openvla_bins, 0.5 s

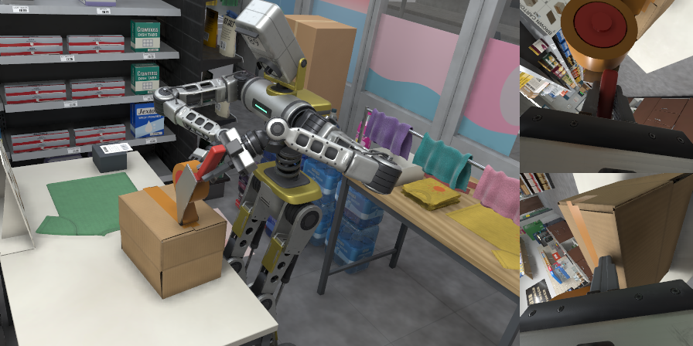R -224 49 1454, -55 75 -36, 35 61 71, 0. L -137 -3 1180, -86 50 2, 47 81 -34, 22. Base. Camera 956, 12 -88 -46

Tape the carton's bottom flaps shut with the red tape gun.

128 128 128 128 128 128 0 138 136 118 133 127 132 0 128 128 128
